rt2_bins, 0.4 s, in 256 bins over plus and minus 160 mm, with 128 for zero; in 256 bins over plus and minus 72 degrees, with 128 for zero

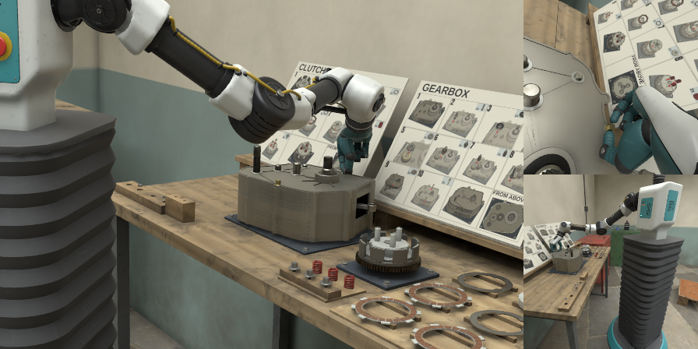R 504 -542 114, 0 -1 -100, 96 28 0, 5, tips 17 32 107, 18 62 108, 7 44 74, -10 40 66, -21 40 59. Base. Camera -1283 -744 534, 95 21 -23, 22 -97 3

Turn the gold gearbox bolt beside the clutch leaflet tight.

0 127 128 129 128 128 124 255 128 131 128 128 123 128 128 128 128 128 128 128 128 128 128 128 128 128
